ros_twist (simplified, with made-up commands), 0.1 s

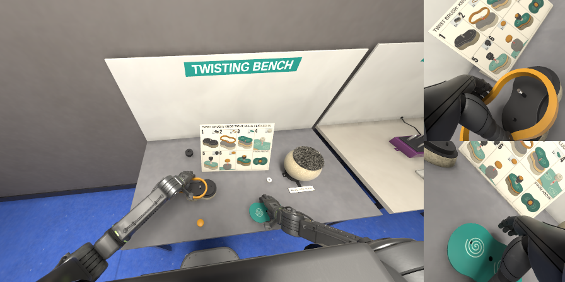R 291 -291 54, -7 0 -100, 100 -1 -7, 81, tips 13 -22 97, 18 101 97, 3 102 98, -11 102 95, -24 99 77. L 445 67 107, 0 0 -100, -90 43 0, 81, tips 15 11 103, 18 -88 104, 2 -85 104, -11 -86 102, -23 -92 82. Base. Head -7 49. Camera 130 -10 796, 65 -8 -75, -12 -99 0

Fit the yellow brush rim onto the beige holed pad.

right_twist: {linear: {x: 0.000, y: -0.003, z: -0.001}, angular: {x: 0.00, y: 0.00, z: 0.00}}
right_gripper: {position: 0.081}
right_thumb: {thumb_x: 0.000, thumb_y: 0.000, thumb_z: 0.000}
right_index: {index_x: 0.000, index_y: 0.000, index_z: 0.000}
right_middle: {middle_x: 0.000, middle_y: 0.000, middle_z: 0.000}
right_ring: {ring_x: 0.000, ring_y: 0.000, ring_z: 0.000}
right_little: {little_x: 0.000, little_y: 0.000, little_z: 0.000}
left_twist: {linear: {x: 0.005, y: -0.076, z: -0.100}, angular: {x: -0.01, y: -0.01, z: 1.03}}
left_gripper: {position: 0.071}
left_thumb: {thumb_x: 0.000, thumb_y: 0.000, thumb_z: 0.000}
left_index: {index_x: 0.000, index_y: 0.000, index_z: 0.000}
left_middle: {middle_x: 0.000, middle_y: 0.000, middle_z: 0.000}
left_ring: {ring_x: 0.000, ring_y: 0.000, ring_z: 0.000}
left_little: {little_x: 0.000, little_y: 0.000, little_z: 0.000}
cmd_vel: {linear: {x: 0.000, y: 0.000}, angular: {z: 0.00}}
head: {pan: 0.00, tilt: 0.00}
